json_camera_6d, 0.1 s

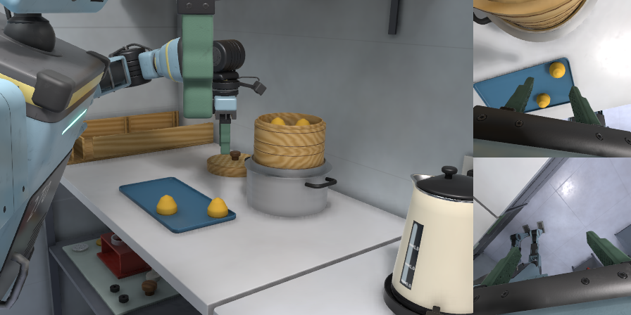R -34 -57 429, -1 96 28, 9 28 -96, 110. L -29 -29 1197, -1 96 28, 8 28 -96, 60. Base. Camera 477, 2 -96 -28
{"right": {"position": [-0.034, -0.057, 0.429], "rotation": [0.996, -0.011, 0.091, 0.091, 0.278, -0.956], "gripper": 0.110}, "left": {"position": [-0.029, -0.029, 1.197], "rotation": [0.997, -0.012, 0.077, 0.077, 0.285, -0.956], "gripper": 0.060}, "base": [0.000, 0.000, 0.000]}

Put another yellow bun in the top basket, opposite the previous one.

{"right": {"position": [-0.034, -0.057, 0.429], "rotation": [0.996, -0.011, 0.091, 0.091, 0.277, -0.957], "gripper": 0.110}, "left": {"position": [-0.040, 0.024, 1.197], "rotation": [0.999, 0.025, -0.030, -0.036, 0.278, -0.960], "gripper": 0.060}, "base": [0.000, 0.000, 0.000]}
